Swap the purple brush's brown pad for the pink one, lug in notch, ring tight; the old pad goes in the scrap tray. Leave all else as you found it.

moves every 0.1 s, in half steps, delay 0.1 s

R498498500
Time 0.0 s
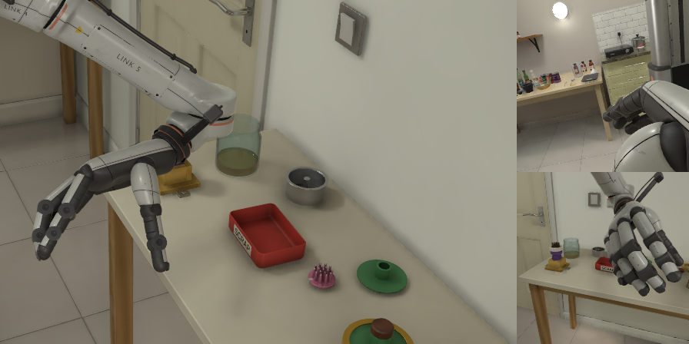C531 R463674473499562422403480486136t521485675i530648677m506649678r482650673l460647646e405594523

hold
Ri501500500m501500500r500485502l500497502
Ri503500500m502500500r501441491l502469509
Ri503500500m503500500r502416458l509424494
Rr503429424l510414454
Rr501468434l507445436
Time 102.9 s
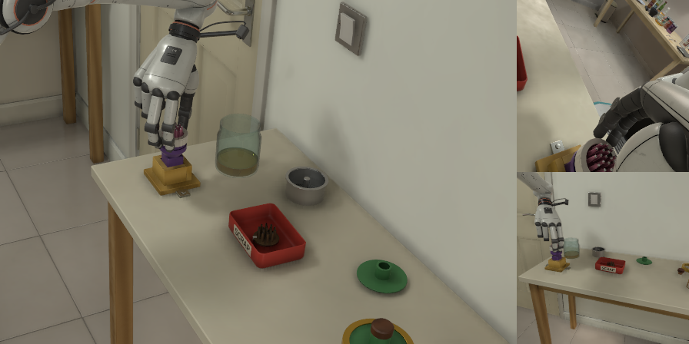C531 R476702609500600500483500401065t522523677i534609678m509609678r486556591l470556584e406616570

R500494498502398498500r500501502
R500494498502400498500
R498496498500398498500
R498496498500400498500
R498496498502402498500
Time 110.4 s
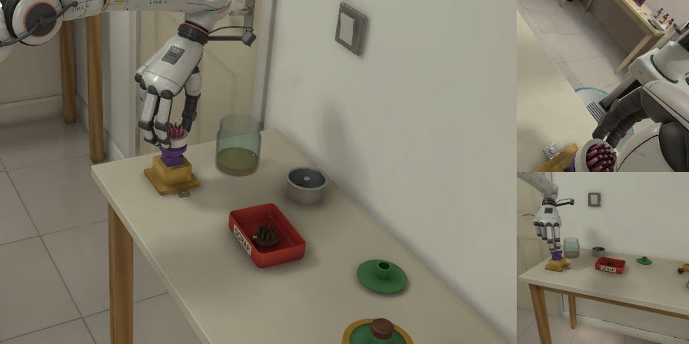C531 R476702609500600499441500419058t520526676i534605678m509605677r486561579l469560572e414626571

Rt501497500i500503500m500504500
Ri500504500m500502500r500499502l500499502
Rm500501500
R500498498502496500500r500497509l501497507
R500498498502480500500m500501500r500498506l502496506
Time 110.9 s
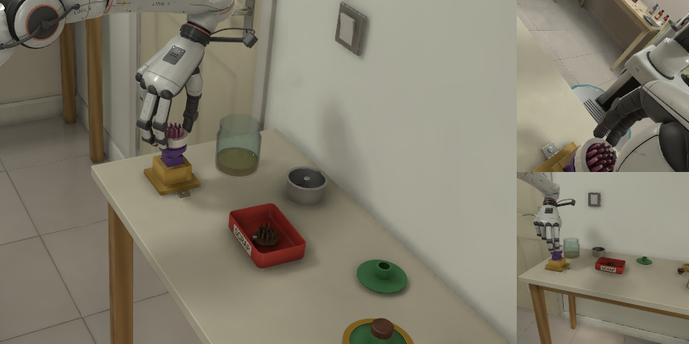C531 R476702609500600500442500419064t521523676i534609678m509609677r486559583l469558575e415626571

R497498496500456500500r500496506l501498507
R498496498500428498500r500498505l500499505
R498496498500408498500l500501504
R498496498500400498500r500500503l501500503
R498496498500400498500r500501502
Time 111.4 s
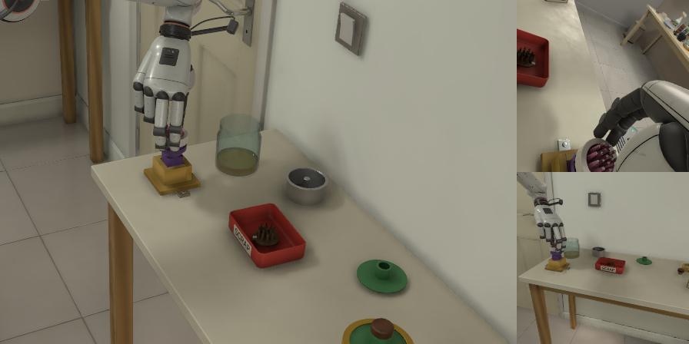C531 R476702609500600500506500400065t521523676i534609678m509610678r486556591l470556584e402611568

R498496498500400498500r500501502
R498496498502402498500
R499496496502404498500
R499494496502404498500
R500496498502404498500
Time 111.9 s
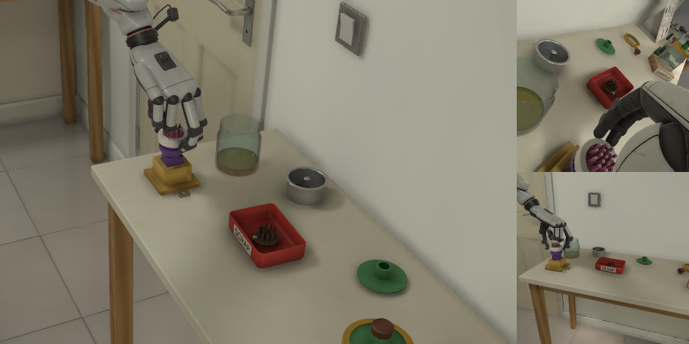C531 R476702609499600500584501445065t521523676i534609678m509610678r486557593l470555585e386592552

R498496498502404498500
R497496496502412498500
R497494496504422497500
R500496498504432499500
R500496498502446500500
